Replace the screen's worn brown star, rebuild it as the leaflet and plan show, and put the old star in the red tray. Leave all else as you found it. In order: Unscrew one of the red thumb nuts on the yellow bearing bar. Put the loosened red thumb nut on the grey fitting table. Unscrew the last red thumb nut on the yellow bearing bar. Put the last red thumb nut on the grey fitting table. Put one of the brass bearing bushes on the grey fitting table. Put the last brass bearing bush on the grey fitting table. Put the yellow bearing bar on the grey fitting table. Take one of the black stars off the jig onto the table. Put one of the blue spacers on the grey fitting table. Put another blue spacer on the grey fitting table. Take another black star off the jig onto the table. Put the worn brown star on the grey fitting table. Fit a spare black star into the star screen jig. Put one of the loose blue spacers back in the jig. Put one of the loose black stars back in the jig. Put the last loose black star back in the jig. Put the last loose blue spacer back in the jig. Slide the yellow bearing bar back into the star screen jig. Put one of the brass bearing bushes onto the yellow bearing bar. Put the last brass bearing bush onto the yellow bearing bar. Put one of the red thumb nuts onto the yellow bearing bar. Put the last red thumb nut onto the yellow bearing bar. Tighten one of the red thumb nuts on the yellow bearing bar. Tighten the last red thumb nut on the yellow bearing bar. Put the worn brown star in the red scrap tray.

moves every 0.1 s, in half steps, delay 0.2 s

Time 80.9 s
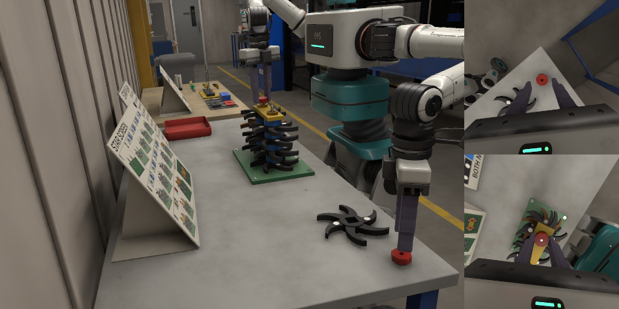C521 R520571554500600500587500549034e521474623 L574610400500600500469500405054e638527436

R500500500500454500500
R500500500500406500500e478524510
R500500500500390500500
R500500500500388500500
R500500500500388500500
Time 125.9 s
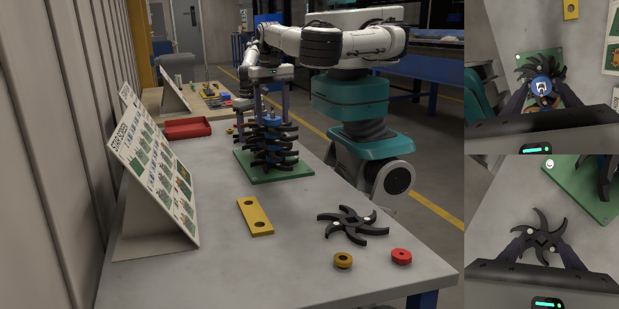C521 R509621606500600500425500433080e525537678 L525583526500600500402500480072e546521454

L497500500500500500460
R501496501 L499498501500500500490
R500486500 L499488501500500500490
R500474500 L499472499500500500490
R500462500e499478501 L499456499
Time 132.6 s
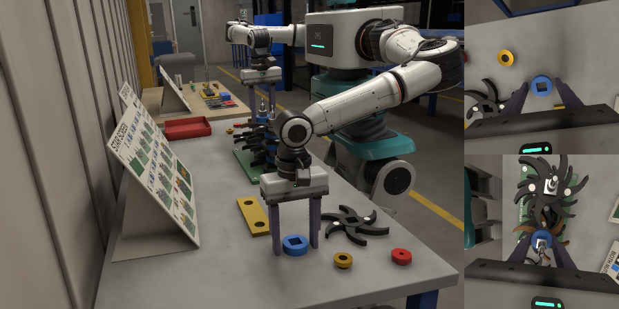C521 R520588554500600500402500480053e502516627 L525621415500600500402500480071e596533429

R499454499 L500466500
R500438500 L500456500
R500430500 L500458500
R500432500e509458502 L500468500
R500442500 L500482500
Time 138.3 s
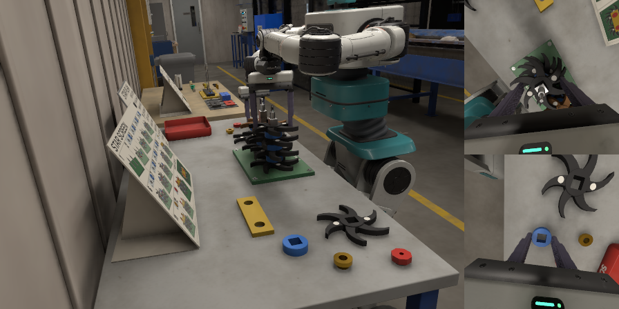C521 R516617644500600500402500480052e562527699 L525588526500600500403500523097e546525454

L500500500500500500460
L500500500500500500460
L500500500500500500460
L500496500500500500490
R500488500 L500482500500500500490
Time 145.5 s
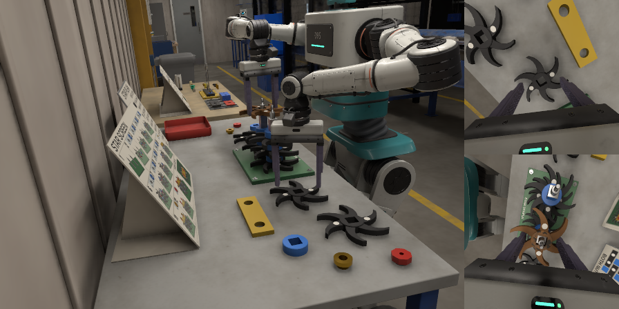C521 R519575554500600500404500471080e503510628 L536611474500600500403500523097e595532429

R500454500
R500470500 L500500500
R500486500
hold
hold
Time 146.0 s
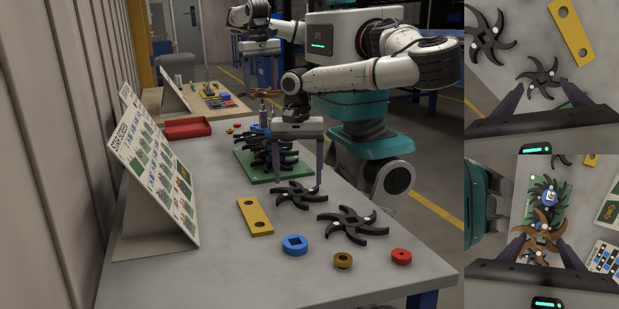C521 R519565554500600500404500471080e505504627 L536610474500600500403500523097e595531429

hold
R483500517 L509490484
R464500535 L521482465500502500500
R445498553 L534482441500504500500
R431498565 L544488424500506500500
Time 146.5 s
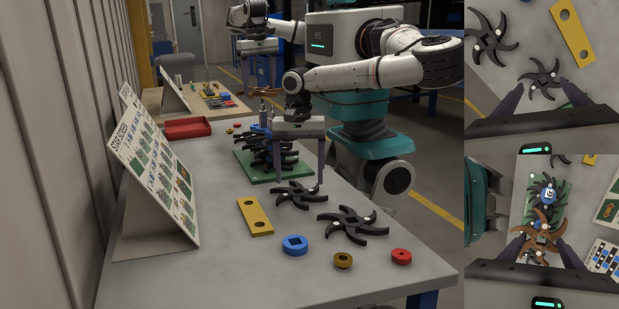C521 R514564559500600500404500471080e505505631 L539608469500600500403500524097e600530428

R425500569 L548492417501506499500
R425502569 L549494415500506500500
R425506569 L549496415500504500500
R426510571 L548498417500504500500
R426518571 L543498425499504499500
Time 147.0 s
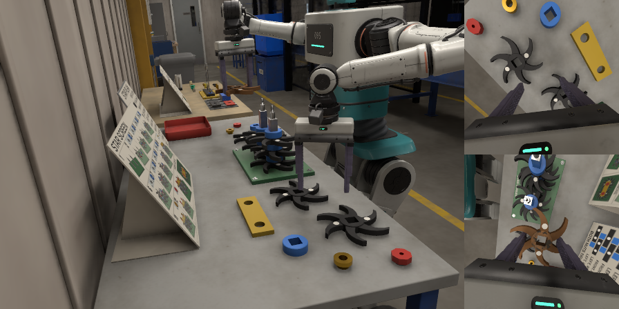C521 R496565576500600500404500471080e507510649 L551606448499600500404499528097e623524430

R427526566 L538500437499504499500e539494513
R430536563 L527500455e526500510
R434546562 L518500471
R440558559 L508500485
R446568551 L501500496
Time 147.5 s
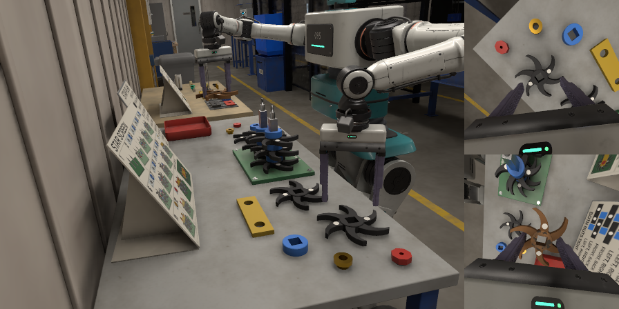C521 R476573594500600500404500471080e511517660 L559606433500600500405500531097e633522434

R454578542e505526512
R462586533
R472592526
R478596518
R487594512
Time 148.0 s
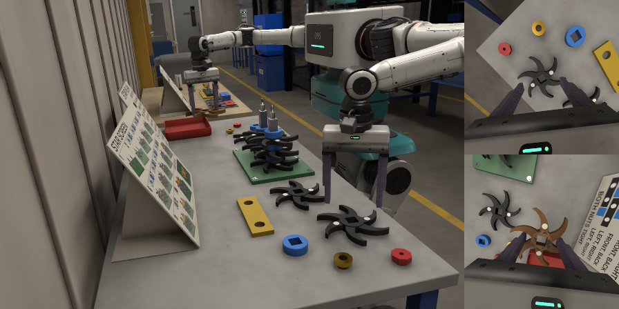C521 R465596605500600500404500471080e512525663 L560606432500600500405500531097e633522434

R493588505
R499574501
R500556500
R500538500
R500524500
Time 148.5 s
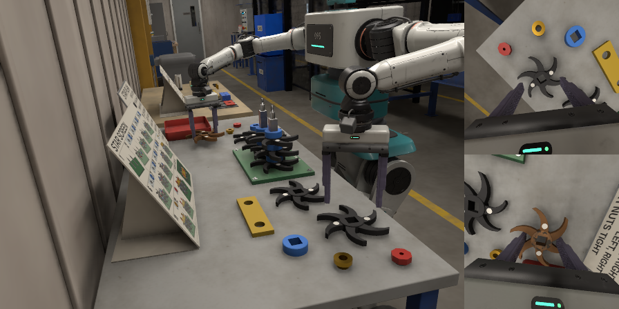C521 R463618607500600500404500471080e512535661 L560606432500600500405500531097e633522434

R501512499
hold
hold
L499518501
L500536503500498500500
L501544501
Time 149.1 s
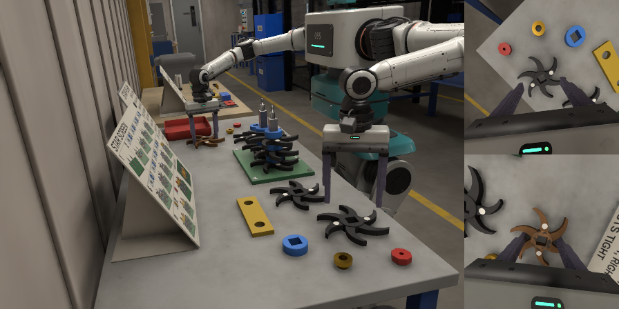C521 R463621607500600500404500471080e512536661 L559606433500600500405500531097e633522434

L500544500
L500538500
L500532500
L500528500
L500522500500502500500
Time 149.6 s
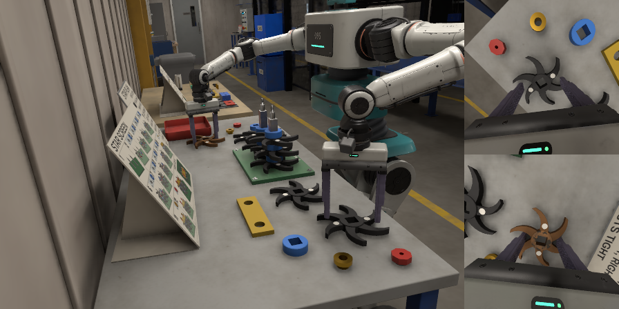C521 R463621607500600500404500471080e512536661 L559618433500600500405500530097e629523432

L500512500
hold
hold
R500502500500500500517 L500500500500500500460
L500500500500500500460
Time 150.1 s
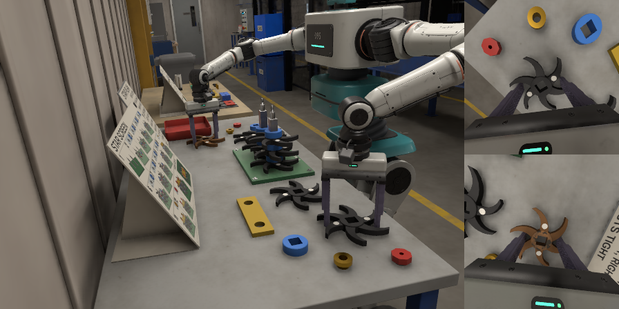C521 R463621607500600500404500471080e512536661 L559621433500600500405500531097e628523432

L500500500500500500460
hold
L500500500500500500460
L500500500500500500490
R500496500 L500498500500500500490
R500486500 L500488500500500500490
R499474501 L500474500
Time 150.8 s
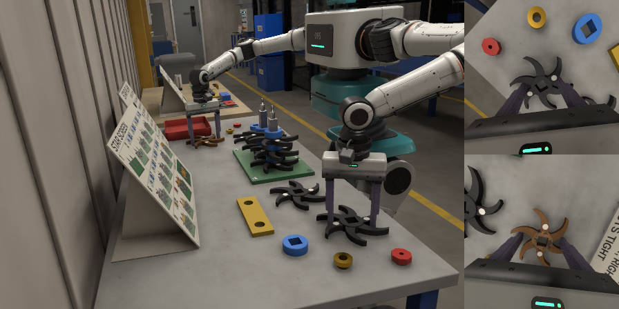C521 R463621607500600500404500471097e512536661 L560621433500600500405500531080e628523432

R499460501 L500462500
R500454500 L500456500
R500462500 L500464500
R500474500 L499476501
R500488500 L500488500
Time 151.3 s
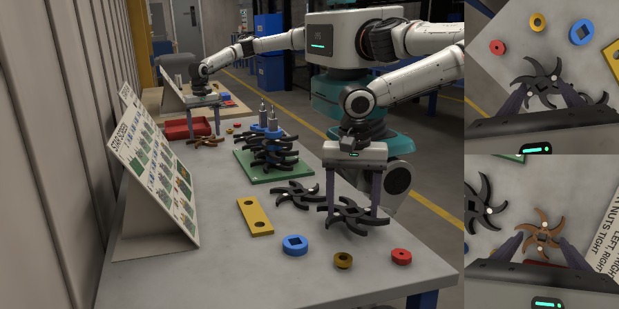C521 R463612607499600500404499471097e512532662 L560612433500600500405500531080e631522433

hold
hold
hold
R521498513500500500475 L499476501500494500500
R543496530500502500500e525490541 L497448503500486500500
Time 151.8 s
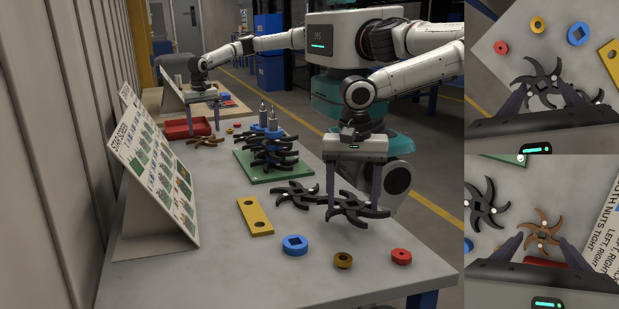C521 R463610607500600500404500471097e512532662 L560610433500600500405500531080e632522433

R565496547500504500500e542488561 L496420510500476500500e517506505
R580498555499504499500e555494571 L494406519500470500500
R587500559499504499500e565492574 L490404529500466500500
R588500560500504497500 L488410540501464499500
R588500560500504497500 L484420550501464499500
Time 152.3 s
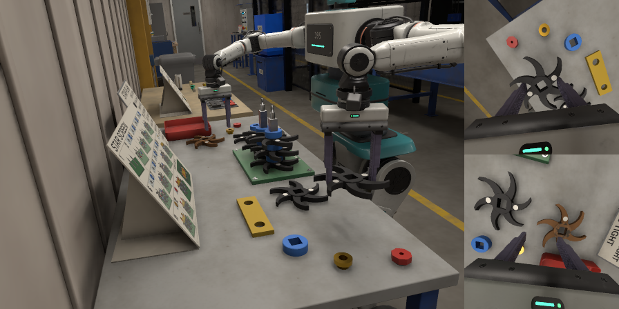C521 R480609619499600500404499474072e525529679 L558590437499600500400499508080e634523434

R588500560501504499500 L479428559500464500500
R590500562501506499500 L476438569500464500500
R588500560 L473448578501464499500
R578500554500504497500 L471460587501464499500
R568500547 L468468592500464500500e413494486
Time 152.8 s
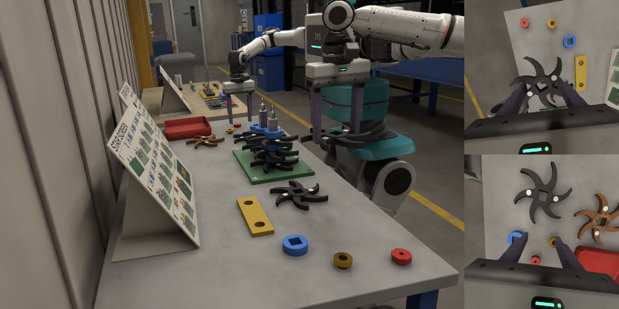C521 R504609635498600500403498478072e549528695 L553571454500600500403500474080e621524430

R549500536 L467476597501466501500
R531502522501502499500 L469482598503466500500
R515502511 L467490600503468500500
L466496601501470501500e386488519
R500500500 L466498601500470500500e384486528
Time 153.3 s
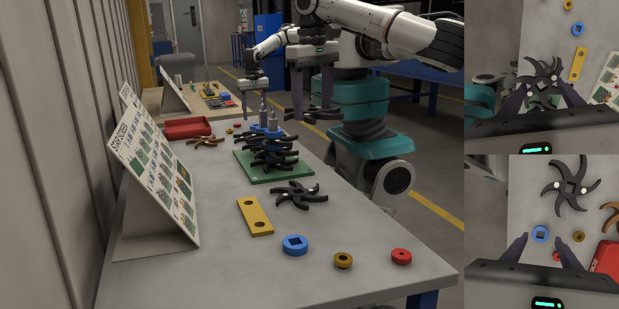C521 R516609644499600500402499480072e564526700 L543565483500600500418500443080e593523429

L466498601503470500500e390478539
L466500601503470500500e401468545
L467500600501472501500e405466555
L466500601501472501500e409470563
L466500601501470501500
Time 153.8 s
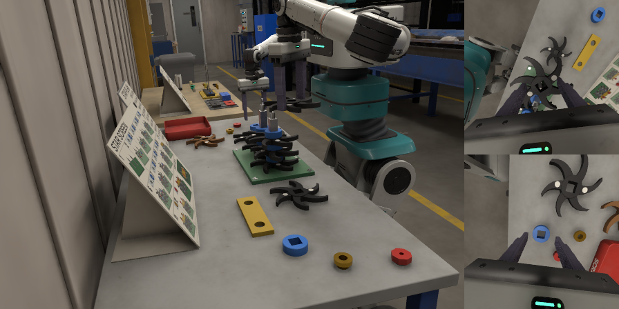C521 R516609644500600500402500480072e564526700 L534565510500600499437500423080e562516441

L466500601501470501500
L466498601501470501500
L466498598501470501500
L466500598501472501500
L468500590501474501500
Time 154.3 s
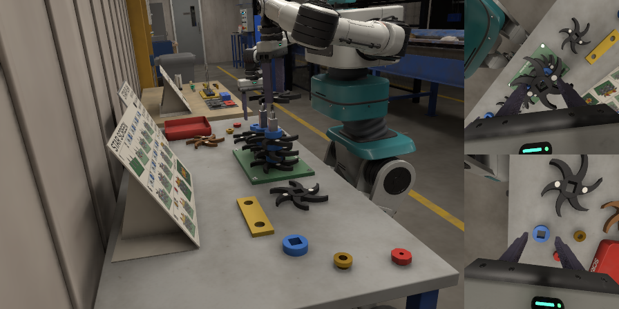C521 R516609644500600500402500480072e564526700 L526565535501600499458499409080e541510463

L472498577501478501500
L479498556503484503500
L486500536503490503500
L494500516501494501500
hold
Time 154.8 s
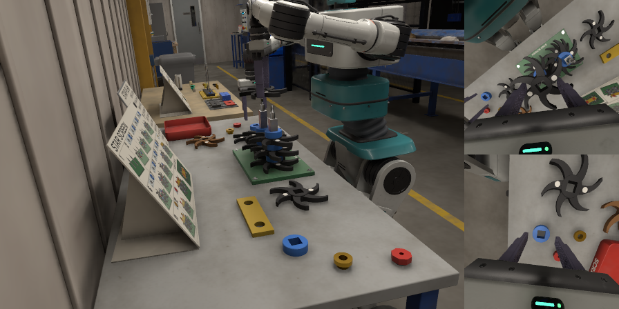C521 R516609644500600500402500480072e564526700 L520565554500600500475500403080e533507480

hold
hold
hold
R501520501 L497516500
R501538501 L496534502
R500542500 L497546500
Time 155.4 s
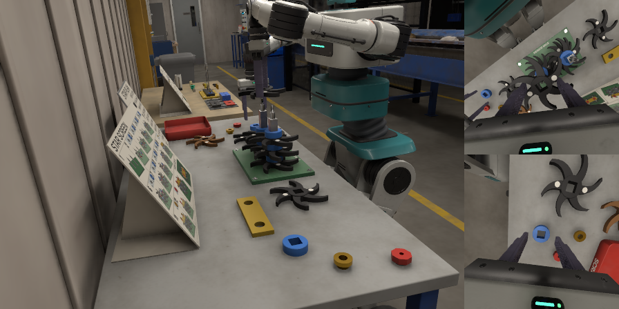C521 R516610644500600500402500480072e563526700 L520565554500600500476500403080e532508480

R500536500 L500548500
R500532500 L500538500
R500528500500500500460 L500526500
R500516500500500500460 L500522500
R500504500500500500460 L500522500
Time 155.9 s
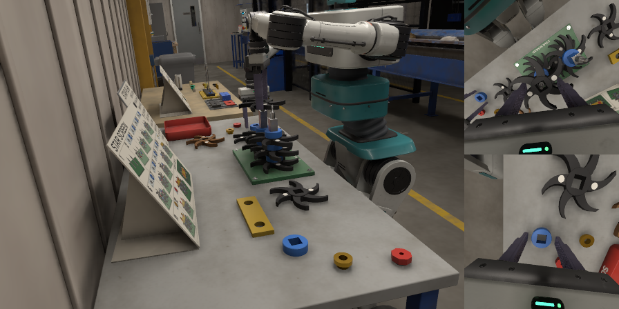C521 R516620644500600500402500480072e560527699 L519576554500600500476500403080e531514480

R501500499500500500460 L501530499
R500500500500500500490 L499542499
R500498500500500500490 L500546500
R500498500500500500490 L500544500
R500500500 L500538500
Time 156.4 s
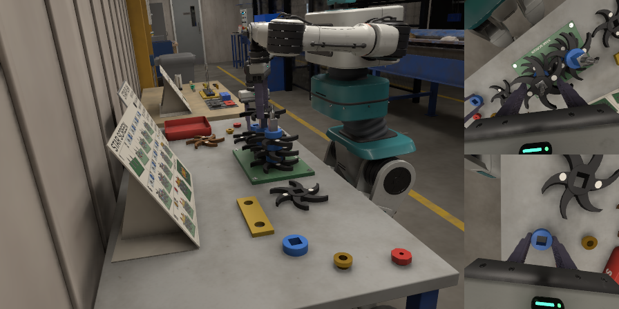C521 R516621644500600500402500480052e560527699 L520585554500600500476500403080e531518480

L500528500
L500516500
R500498500
R500488500
R499474499
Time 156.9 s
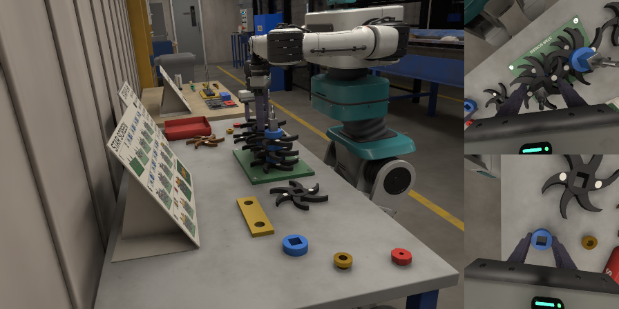C521 R516621644500600500402500480052e560527699 L520593554500600500476500403080e531522480

R500462500
R500458500
R500466500
R500478500
R500488500
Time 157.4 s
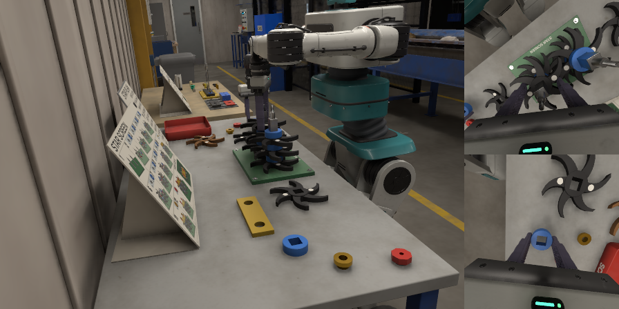C521 R516613644500600500402500480052e563526700 L520593554500600500476500403080e531522480

hold
hold
hold
L500502500500500500517
hold
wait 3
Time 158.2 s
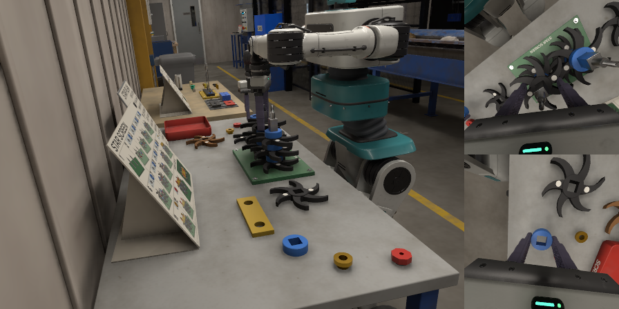C521 R517611644500600500402500480052e563526700 L520593554500600500476500403080e531522480

hold
R500486500 L500490500
R499460499 L500472500
R500432492 L500450500
R502410483 L500430500
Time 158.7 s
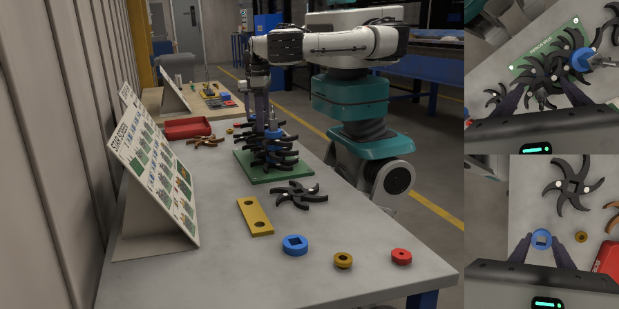C521 R516608644500600500402500480052e564526700 L520591554500600500476500403097e531521480

R503400473 L500420500e506452503
R502400459 L500418500
R502408443 L501418493
R503420428e415480469 L505422480500502500500
R504432415e400470456 L509444454500506500500
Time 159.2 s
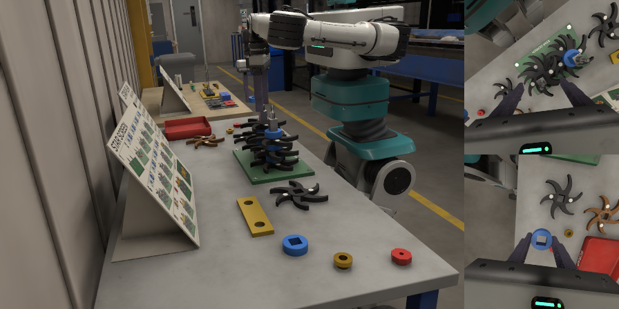C521 R517581634499600500402500480052e555525698 L520569554500600500476500403097e532509480

R502444405e393466442 L514474421499510499500
R503458398e397462432 L520494400500512497500
R504468394e404462422 L522500394501512499500
R505478392 L522500394500512500500
R505486389 L521500395499512499500
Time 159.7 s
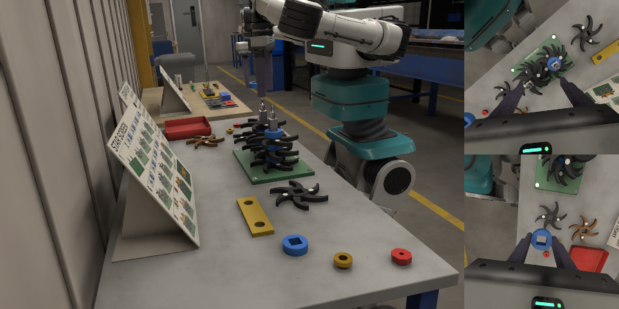C521 R517568611500600501402500480052e527515681 L523561536500600501468501405097e543508461

R504492391 L521502395499512499500
R504498391 L521506395499512499500
R504500388 L521512395499514499500
R504500391e464476393 L521522398499516499500
R504500396e475482399 L520534403497516500500
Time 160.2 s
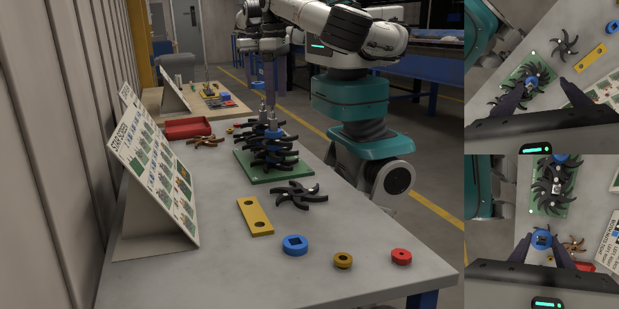C521 R519565581500600501402501480052e509509651 L529562507500600501457501410097e564515440

R502500405e483488407 L519548410497516500500
R501500423 L517564421499516499500
R501500448 L512580433500516500500
R500500470 L510590447500516500500
L508596461499516501500
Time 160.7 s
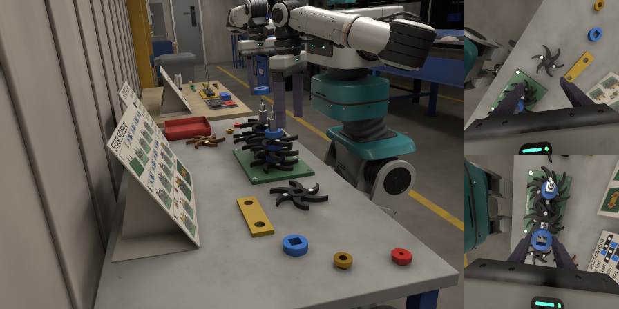C521 R520565557500600501402501480052e504505628 L534575482500600500444501417097e588524430

L504596474499514501500
L503588484499512501500
L501570493499510501500
L501548499500506500500
L500528500500504500500e497500500
